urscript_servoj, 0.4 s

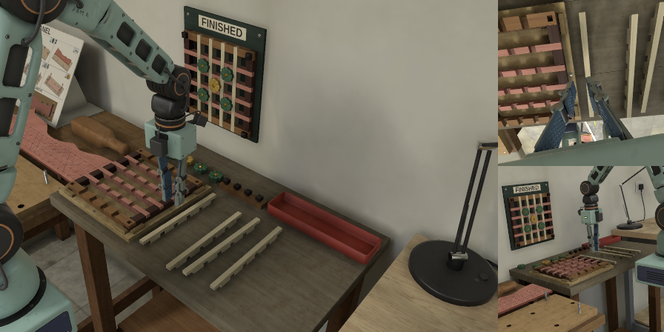R joints 9 17 12 118 -5 45 -2, 438 11 75, 0 0 -100, 14 -99 0, 23. Torso joints 320. Base. Camera -151 -636 725, 67 50 -55, 62 -78 5
servoj([0.1488, 0.3031, 0.2010, 2.0592, -0.0825, 0.7904, -0.0415])
rq_move(212)
set_torso([0.320])
set_base([0.000, 0.000, 0.0000])

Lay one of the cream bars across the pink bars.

servoj([0.1445, 0.3580, 0.1557, 2.0606, -0.0858, 0.7300, 0.0688])
